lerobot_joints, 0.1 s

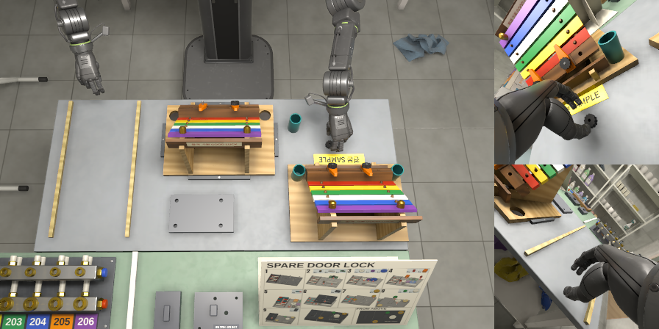R joints -17 72 -2 115 49 -39 23, 449 -374 91, 10 0 -100, 98 20 10, 30, tips 13 18 104, 20 61 105, 5 61 106, -8 34 56, -18 33 50. L joints 34 37 -29 76 26 -61 32, 621 347 47, 0 0 -100, -97 -25 0, 38, tips 13 -14 104, 20 -64 106, 5 -64 105, -8 -34 55, -18 -33 50. Torso joints 762. Base. Camera 1126 77 1246, -34 1 -94, 1 100 0
{"right_j1.pos": -17.5, "right_j2.pos": 72.3, "right_j3.pos": -2.4, "right_j4.pos": 115.4, "right_j5.pos": 49.3, "right_j6.pos": -39.0, "right_j7.pos": 22.5, "right_grip.pos": 38, "right_thumb_x.pos": 12.7, "right_thumb_y.pos": 17.8, "right_thumb_z.pos": 104.5, "right_index_x.pos": 19.7, "right_index_y.pos": 60.7, "right_index_z.pos": 105.2, "right_middle_x.pos": 4.9, "right_middle_y.pos": 60.8, "right_middle_z.pos": 105.5, "right_ring_x.pos": -8.4, "right_ring_y.pos": 33.6, "right_ring_z.pos": 55.7, "right_little_x.pos": -17.6, "right_little_y.pos": 32.8, "right_little_z.pos": 49.7, "left_j1.pos": 33.8, "left_j2.pos": 36.7, "left_j3.pos": -29.2, "left_j4.pos": 75.7, "left_j5.pos": 26.0, "left_j6.pos": -61.5, "left_j7.pos": 32.4, "left_grip.pos": 47, "left_thumb_x.pos": 12.8, "left_thumb_y.pos": -13.8, "left_thumb_z.pos": 104.2, "left_index_x.pos": 19.8, "left_index_y.pos": -64.1, "left_index_z.pos": 105.5, "left_middle_x.pos": 5.4, "left_middle_y.pos": -64.3, "left_middle_z.pos": 105.2, "left_ring_x.pos": -8.1, "left_ring_y.pos": -33.7, "left_ring_z.pos": 55.3, "left_little_x.pos": -17.8, "left_little_y.pos": -32.7, "left_little_z.pos": 50.2, "t1.pos": 761.5, "forward.pos": 0.0, "left.pos": 0.0, "turn_left.pos": 0.0}

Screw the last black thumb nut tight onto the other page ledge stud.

{"right_j1.pos": -17.5, "right_j2.pos": 72.3, "right_j3.pos": -2.4, "right_j4.pos": 115.4, "right_j5.pos": 49.3, "right_j6.pos": -39.0, "right_j7.pos": 22.5, "right_grip.pos": 38, "right_thumb_x.pos": 12.9, "right_thumb_y.pos": 17.9, "right_thumb_z.pos": 104.1, "right_index_x.pos": 19.6, "right_index_y.pos": 59.9, "right_index_z.pos": 105.2, "right_middle_x.pos": 4.9, "right_middle_y.pos": 60.8, "right_middle_z.pos": 105.5, "right_ring_x.pos": -8.5, "right_ring_y.pos": 33.3, "right_ring_z.pos": 55.4, "right_little_x.pos": -18.1, "right_little_y.pos": 32.8, "right_little_z.pos": 49.2, "left_j1.pos": 33.3, "left_j2.pos": 36.2, "left_j3.pos": -29.2, "left_j4.pos": 74.5, "left_j5.pos": 25.7, "left_j6.pos": -60.1, "left_j7.pos": 32.7, "left_grip.pos": 47, "left_thumb_x.pos": 12.7, "left_thumb_y.pos": -13.9, "left_thumb_z.pos": 104.2, "left_index_x.pos": 19.8, "left_index_y.pos": -63.9, "left_index_z.pos": 105.7, "left_middle_x.pos": 5.2, "left_middle_y.pos": -64.0, "left_middle_z.pos": 104.8, "left_ring_x.pos": -8.1, "left_ring_y.pos": -33.8, "left_ring_z.pos": 55.1, "left_little_x.pos": -17.2, "left_little_y.pos": -32.8, "left_little_z.pos": 49.4, "t1.pos": 761.5, "forward.pos": 0.1, "left.pos": 0.0, "turn_left.pos": 0.0}
